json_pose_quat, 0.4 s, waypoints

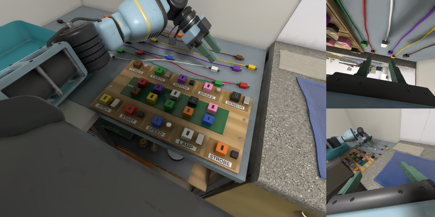R 413 -353 1101, 59 70 -40, 77 -64 1, 110. L 683 92 930, 0 -80 -60, 100 0 0, 48. Base. Head 28 55. Camera 193 34 1254, 51 27 -82, 47 -88 0
{"right": {"position": [0.413, -0.353, 1.101], "rotation": [0.229, -0.757, -0.357, -0.496], "gripper": 0.110}, "left": {"position": [0.683, 0.092, 0.930], "rotation": [0.318, 0.632, 0.631, -0.316], "gripper": 0.048}, "base": [0.000, 0.000, 0.000], "head": [0.489, 0.961]}

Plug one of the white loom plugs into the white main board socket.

{"right": {"position": [0.413, -0.353, 1.100]}, "left": {"position": [0.683, 0.090, 0.922], "rotation": [0.320, 0.629, 0.634, -0.315], "gripper": 0.029}}
